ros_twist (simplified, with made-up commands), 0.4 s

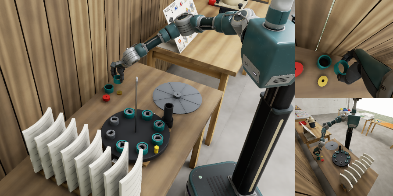R 561 -507 763, 1 0 -100, 43 -90 0, 44, tips 15 16 124, 24 75 125, 6 75 125, -10 41 58, -21 40 53. Base. Camera 754 883 1801, -20 -74 -64, -97 22 4

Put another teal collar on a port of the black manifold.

twist: {linear: {x: 0.071, y: 0.105, z: 0.036}, angular: {x: 0.00, y: 0.01, z: 0.71}}
gripper: {position: 0.029}
thumb: {thumb_x: 0.000, thumb_y: 0.000, thumb_z: 0.000}
index: {index_x: 0.000, index_y: 0.000, index_z: 0.000}
middle: {middle_x: 0.000, middle_y: 0.000, middle_z: 0.000}
ring: {ring_x: -0.002, ring_y: 0.002, ring_z: -0.001}
little: {little_x: -0.001, little_y: 0.002, little_z: -0.003}
cmd_vel: {linear: {x: 0.000, y: 0.000}, angular: {z: 0.000}}
